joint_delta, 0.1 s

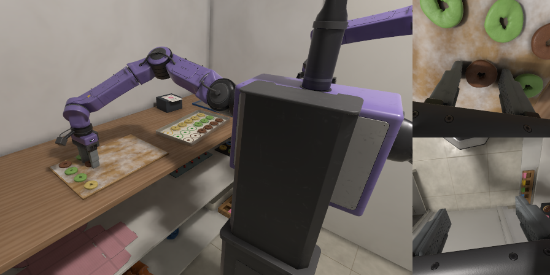R joints 144 8 69 100 116 90 -132, 355 56 267, 0 0 -100, 0 100 0, 94. L joints 150 71 -117 81 87 -74 -130, -157 700 21, 0 0 -100, -1 100 0, 54. Torso joints 691. Base. Camera -547 -98 534, 74 50 -46, 57 -82 2

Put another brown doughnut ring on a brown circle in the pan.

L500500500500500500500483 B500500500
